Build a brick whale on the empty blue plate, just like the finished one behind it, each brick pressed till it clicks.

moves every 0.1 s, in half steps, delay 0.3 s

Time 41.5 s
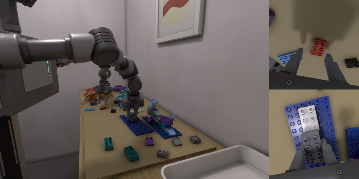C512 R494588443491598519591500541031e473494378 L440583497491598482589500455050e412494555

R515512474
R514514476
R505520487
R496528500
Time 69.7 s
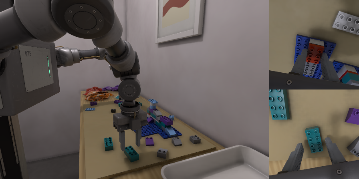C512 R495583366500600500589500546049e477479318 L491584455509598481591500541031e457492517

hold
R504516500 L500512500
R505530498 L500504500
R503534497 L500500500
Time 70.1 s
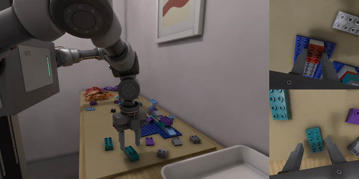C512 R494583366500600500589500546049e478479318 L491584455509598481591500541031e457492517

R503524499
R500512500 L498500499
hold
hold
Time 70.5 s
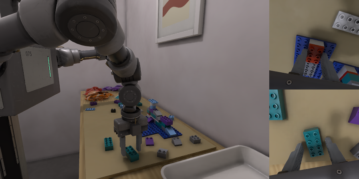C512 R495588366499600500589501546049e478482318 L491584455509598481591500541031e457492517

R500500500500500500460 L500500500500500500519
R500500500500500500460
R499500502500500500460
hold
